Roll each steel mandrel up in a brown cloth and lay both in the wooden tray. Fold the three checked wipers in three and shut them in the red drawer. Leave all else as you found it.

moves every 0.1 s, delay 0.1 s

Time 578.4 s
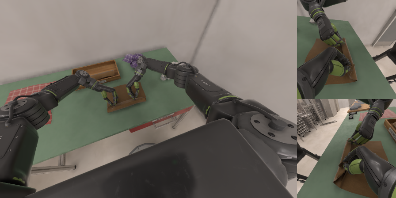C557 R477636339523571433404505473000t515543622i521559626m503555625r486560624l471560610e539580330 L444635327527571435409496458001t515461623i521445625m503445625r487443623l470441611e401574281 E480558

R503499500i500511500m501514500r501509498l501507499 L498499499t500516501m501488500r501493499l502490499
R503499501t500493501l501505499 L499499498t500505500i500494500m501495499r501494499l501495499
R503498501t500499500i500501500m501502500 L498499498
R503498501 L497499499r500497500
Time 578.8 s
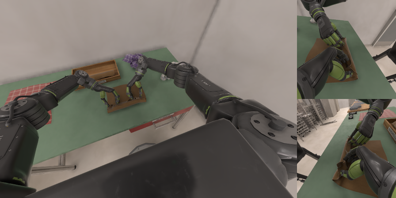C557 R478636340523571433404505473037t515520625i521573625m504572626r487572622l472573609e539580330 L443635327527571435409496458036t515479624i521427626m504428625r487429622l472426609e401574281 E480558

R503499501 L498499499
R502499500 L498498499
R502499500 L498498499
R503499501 L497499499
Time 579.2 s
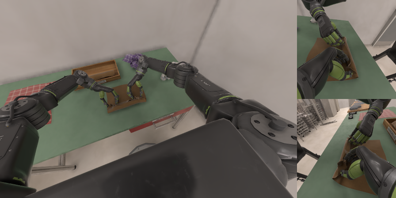C557 R479636341523571433404505473036t515521624i521572626m504572626r487573622l472575609e539580330 L442635328527571435409496458036t515479624i521427626m504427625r487427622l472425609e401574281 E480558

R503499500 L498499498
R502498499
hold
hold
hold
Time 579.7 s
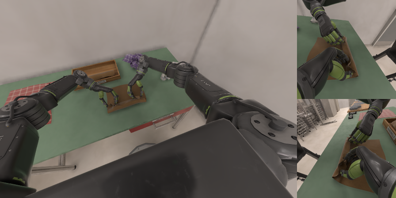C557 R480636342523571433404505473036t515521624i521572626m504572626r487573622l472575609e539579330 L441635328527571435409496458036t515479624i521427626m504427625r487427622l472425609e401574281 E480558

hold
hold
hold
L501498498
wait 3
R500497503503500501500 L498497502502500501500
R500495507506500503500 L495495505506500502500
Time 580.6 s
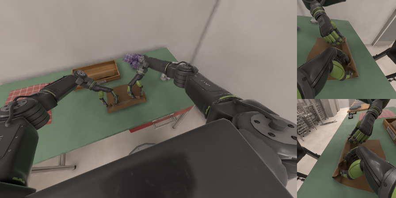C557 R480636342523571434404505473036t515521624i521572626m504572626r487573622l472575609e539579330 L441635328527571435409496458036t515479624i521427626m504427625r487427622l472425609e401574281 E480558

R500493508508500503500 L495493506508500503500
R501492505509500503500e513490505 L496492504509499504500
R502490503510501503500 L498491501510498505500
R503489501511503503500 L498490497510498505500
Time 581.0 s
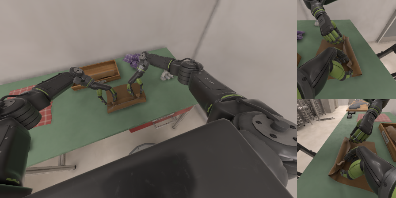C557 R479633346520580443404504473036t515521624i521572626m504572626r487573622l472575609e543576331 L439632331523580445410496457036t515479624i521427626m504427625r487427622l472425609e397571279 E480558

R503487499511503503500 L499487496510497505500
R504485498511503503500 L499486497510497505500e482483487
R504484499510503503500 L499486497510497505500
R504485499510503503500 L500486497509497504500
